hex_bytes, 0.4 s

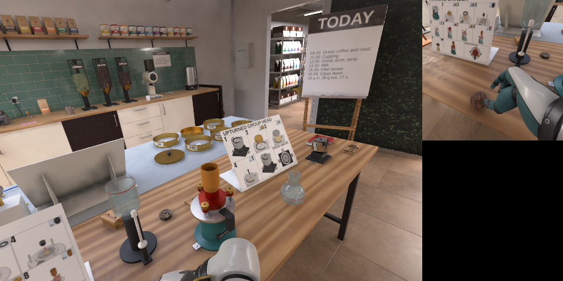R -141 494 230, -42 80 -42, -70 1 71, 17, tips 15 24 125, 15 69 125, 7 43 74, -10 40 66, -21 39 60. Base. Camera 1380, -3 37 93, 100 7 0

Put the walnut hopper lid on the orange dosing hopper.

80E7EC8D07F882D802D27800800800800800800800800800800800800800800800800800800
